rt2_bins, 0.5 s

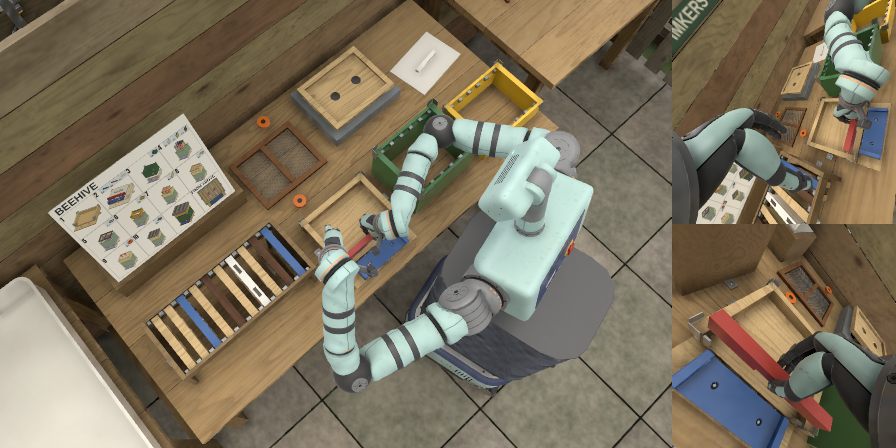R 419 129 92, -20 6 -98, 95 -23 -20, 14, tips 12 26 104, 17 52 105, 3 53 105. L 427 300 382, 0 0 -100, -70 72 0, 66, tips 13 0 105, 18 -79 105, 4 -78 105. Base. Camera 183 637 1740, 19 -27 -94, -83 -56 -1

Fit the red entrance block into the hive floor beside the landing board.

0 128 128 122 128 128 128 254 127 127 128 128 128 128 128 128 128 128 128 128 128 128 128 46 128 128 128 128 128 128 128 128 128 128 128 128
